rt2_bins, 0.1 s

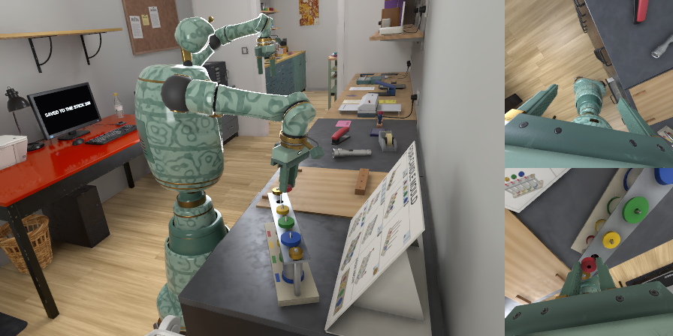R 125 -620 168, -9 15 -98, -92 -40 2, 27. L 474 110 368, 0 0 -100, 0 -100 0, 110. Base. Camera -294 -1334 569, 38 84 -38, 89 -44 -8

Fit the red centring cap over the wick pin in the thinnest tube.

0 125 131 127 128 128 128 255 128 128 128 128 128 128 0 128 128 128
